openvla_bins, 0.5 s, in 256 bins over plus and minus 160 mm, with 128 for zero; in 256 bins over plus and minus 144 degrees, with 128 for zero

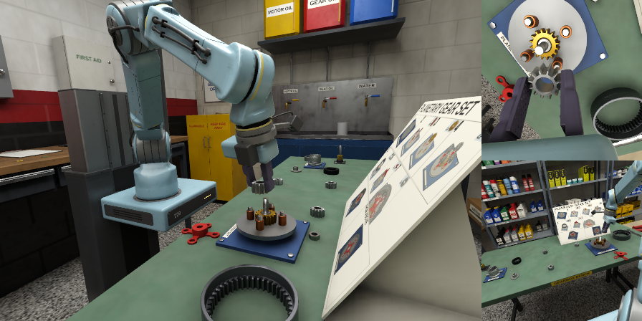R 49 42 450, 23 89 40, 72 12 -68, 33. Camera 256, -3 -98 -20

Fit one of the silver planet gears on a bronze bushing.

127 154 127 128 128 128 0
